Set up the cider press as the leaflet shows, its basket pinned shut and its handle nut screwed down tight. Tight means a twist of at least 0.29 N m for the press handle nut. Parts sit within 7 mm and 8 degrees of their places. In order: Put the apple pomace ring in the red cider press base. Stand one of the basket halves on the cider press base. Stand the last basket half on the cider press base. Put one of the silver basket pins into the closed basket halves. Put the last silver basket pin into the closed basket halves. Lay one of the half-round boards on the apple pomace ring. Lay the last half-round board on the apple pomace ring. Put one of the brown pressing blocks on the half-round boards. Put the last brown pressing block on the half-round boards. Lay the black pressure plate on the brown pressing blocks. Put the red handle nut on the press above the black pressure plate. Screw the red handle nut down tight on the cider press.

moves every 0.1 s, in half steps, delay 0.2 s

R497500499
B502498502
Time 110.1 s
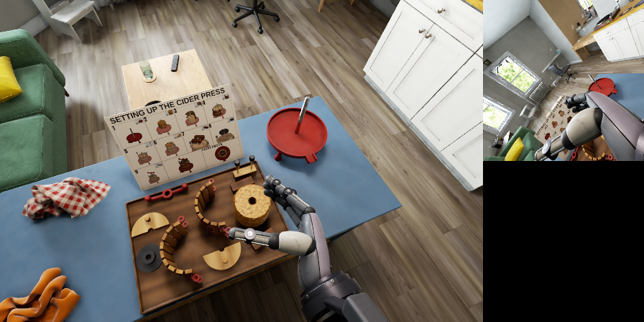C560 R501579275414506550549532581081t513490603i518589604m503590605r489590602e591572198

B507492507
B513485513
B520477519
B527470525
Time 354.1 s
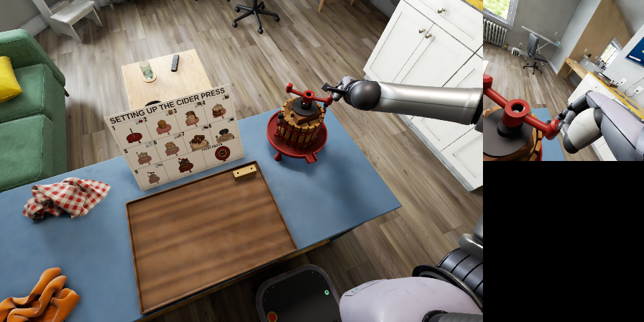C560 R568643384476592530546483587000t517537568i514542605m505537562r491534555e622581305

R406500450
R397500479i500498499
R395500503
R400500530i500498499
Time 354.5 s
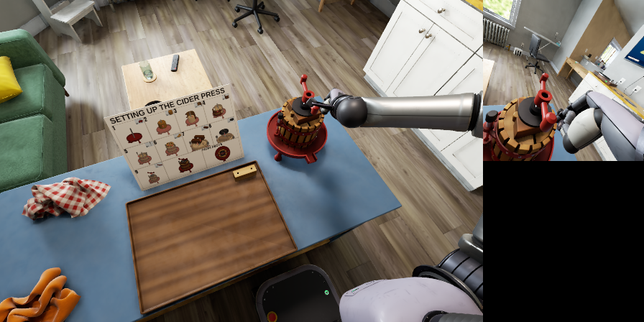C560 R551643375477593530546483587000t517537568i514542605m505537562r491534555e613577304

R410500552i500497499
R430500575
R452500588
R481500599i500499500
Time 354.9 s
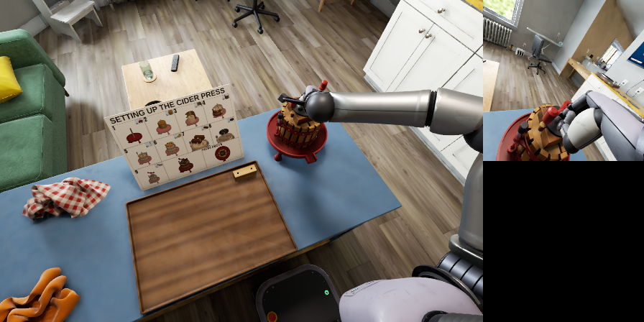C560 R538643382477593529546484587000t517537568i515539604m505537562r491534555e598583309

R505500601i500499500
R536500595i500499500
R558498584i500501500
R581498564i500502500
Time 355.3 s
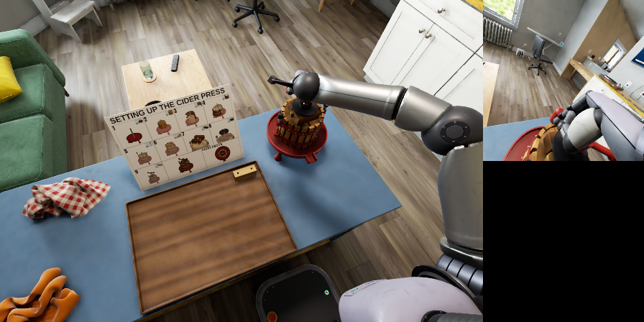C560 R538644401477593529546484587000t517537568i515538604m505537562r491534555e592593315

R594498543
R602498517
R603498491
R596498463
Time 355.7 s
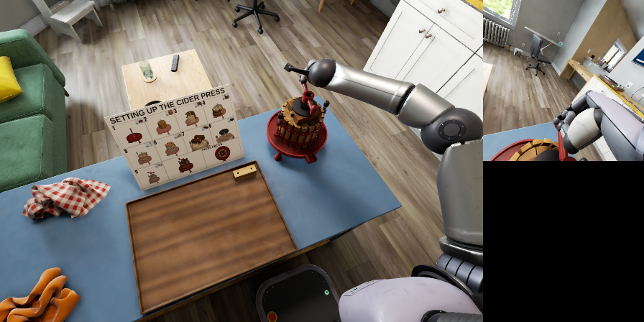C560 R552644408477593530546484587000t517537568i515537604m505537562r491534555e600595317

R584498437
R562498416
R541500403i499503501
R513500395
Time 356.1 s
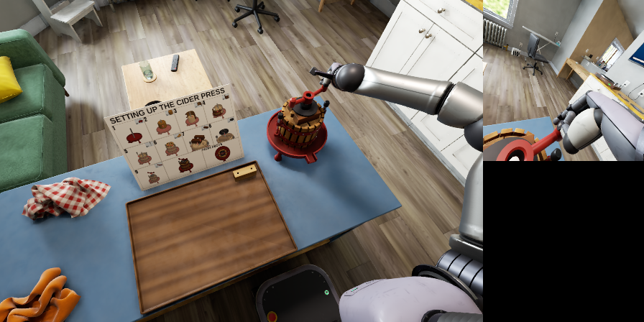C560 R567644400477592530546483587000t517537568i515538604m505537562r491534555e616588312

R490500395i499504501
R462500402i499504501
R441498414i499504501
R418500434
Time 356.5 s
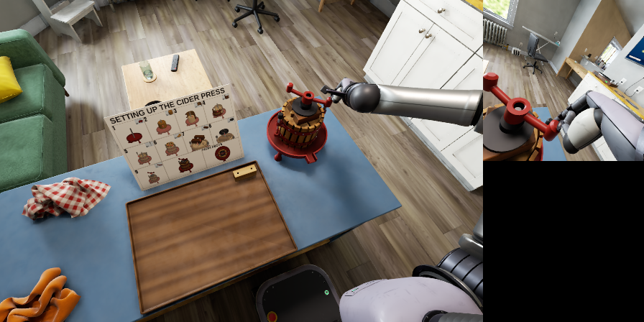C560 R567644383476592530546483587000t517537568i514540605m505537562r491534555e623582306

R405500456i499504501
R396500484i499503501
R394500508
R403500536i499500500
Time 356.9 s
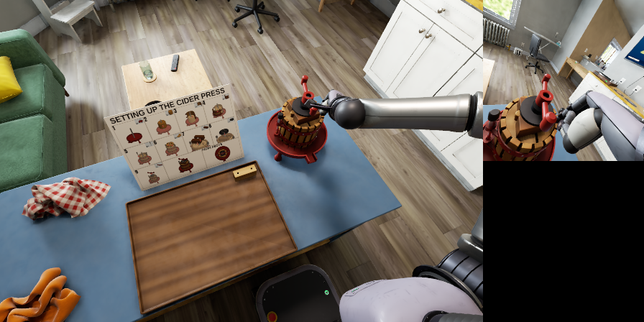C560 R551644375477593530546483587000t517537568i514544606m505537562r491534555e613579306

R413500557
R434500578
R455500591i500498499
R485500599i500498499
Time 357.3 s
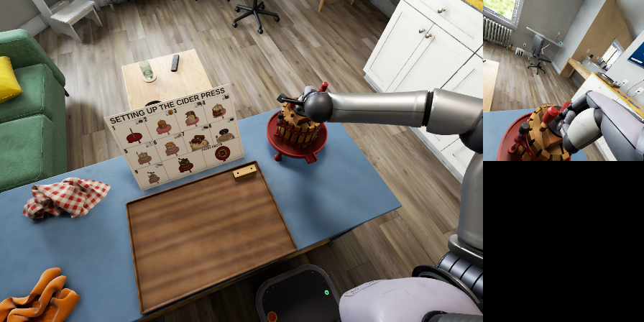C560 R537644385477593529546484587000t517537568i514543606m505537562r491534555e598584311

R510500596
R516498567i500498500
R513498534
hold
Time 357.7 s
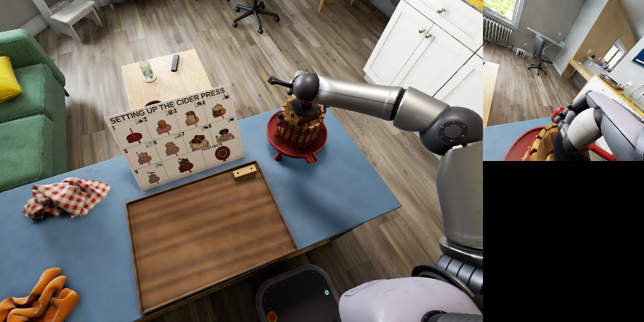C560 R537645399477593529546484587000t517537568i514541605m505537562r491534555e592594315

Ri500499500
hold
Ri500501500
R499498498
R504498502
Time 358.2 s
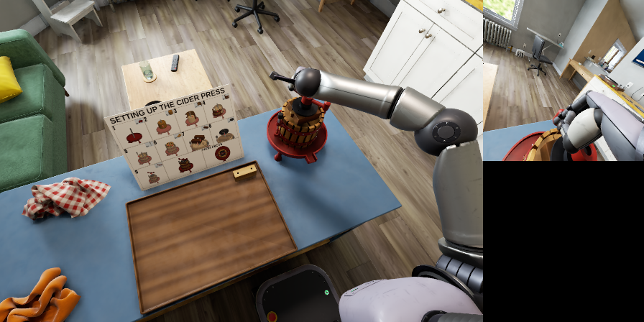C560 R537645400477593530546484587000t517537568i515539604m505537562r491534555e592594316

R525498523
R551498544i500501500
R579500549i500501500
R595500537
R603498510
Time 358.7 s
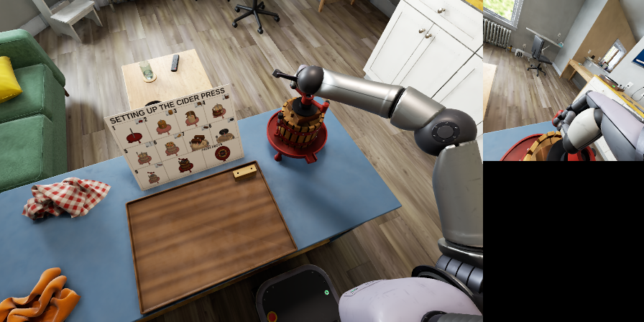C560 R544645406477593530546484587000t517537568i515537604m505537562r491534555e595597317

R601496483
R592498456
R579500433i499502501
R559500415i499503501
